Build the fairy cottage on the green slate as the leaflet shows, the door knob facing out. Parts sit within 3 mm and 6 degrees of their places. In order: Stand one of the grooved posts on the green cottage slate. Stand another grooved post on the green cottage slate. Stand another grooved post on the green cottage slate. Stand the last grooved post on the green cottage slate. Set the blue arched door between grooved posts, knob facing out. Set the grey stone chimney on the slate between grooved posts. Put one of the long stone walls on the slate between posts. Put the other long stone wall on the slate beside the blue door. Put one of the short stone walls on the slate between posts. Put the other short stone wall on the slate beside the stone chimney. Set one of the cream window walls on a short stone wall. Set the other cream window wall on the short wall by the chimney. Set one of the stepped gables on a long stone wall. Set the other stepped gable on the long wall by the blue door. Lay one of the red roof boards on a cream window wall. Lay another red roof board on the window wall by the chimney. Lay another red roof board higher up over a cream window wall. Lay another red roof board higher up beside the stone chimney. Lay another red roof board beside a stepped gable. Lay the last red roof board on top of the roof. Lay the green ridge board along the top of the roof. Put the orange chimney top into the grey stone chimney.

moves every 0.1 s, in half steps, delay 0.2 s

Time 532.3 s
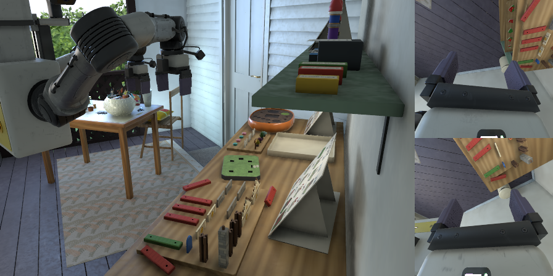C520 R474548488500600500567500426094e445506411 L433566584500600500567500426094e369530635

B515474419
B517474418
B519475417
B520477417
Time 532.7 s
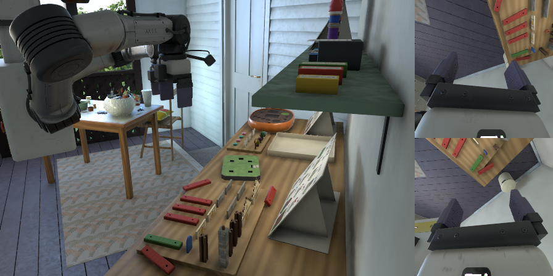C520 R477548452500600500547500412094e430506385 L460566556500600500547500412094e411530621

B521478418
B522480419
B523482421
B523484424
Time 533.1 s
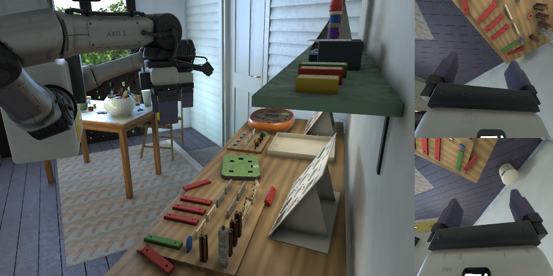C520 R472548420500600500524500403094e410506367 L482566524500600500523500403094e451530599

B522486427
B521488431
B520491435
B518493440
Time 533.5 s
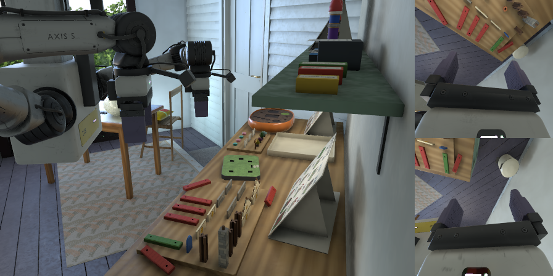C520 R462548395500600500501500400094e390506357 L495566495500600500501500400094e482530575

B516494445
B515496451
B513497457
B511497463
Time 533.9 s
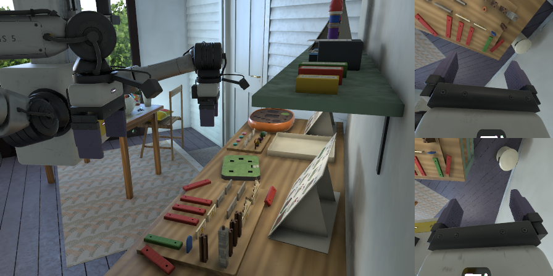C520 R451548380500600500484500401094e373506356 L500566473500600500484500401094e501530554

B509498470
B507499477
B504500484
B502500490
